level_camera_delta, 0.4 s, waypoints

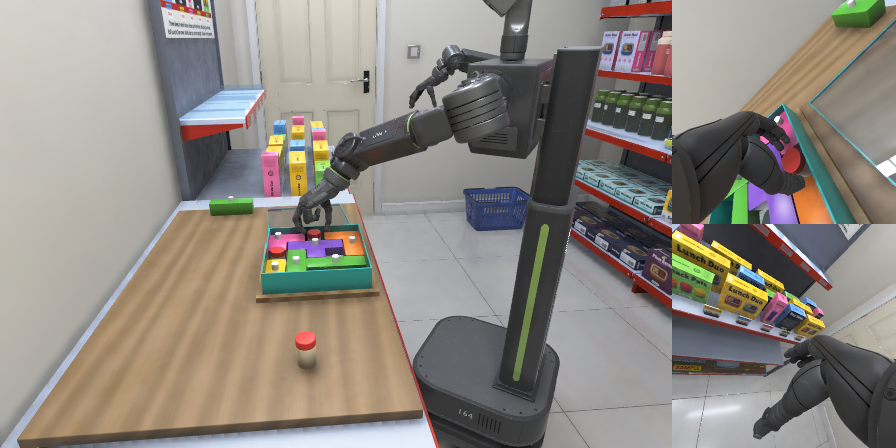R 332 248 1684, 0 100 0, -85 0 53, 81, tips 13 -10 103, 18 89 104, 3 90 105, -11 90 102, -24 88 86. L -59 408 915, 0 100 -5, 99 1 17, 43, tips 12 -10 105, 20 -67 105, 6 -65 105, -8 -34 54, -18 -33 47. Base. Camera 490, -1 40 92, 100 2 0

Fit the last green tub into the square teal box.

R500500501500500500500t500500500 L466472535501499500495t500497500i500503500m500500500r500500501l501500501 B500500500
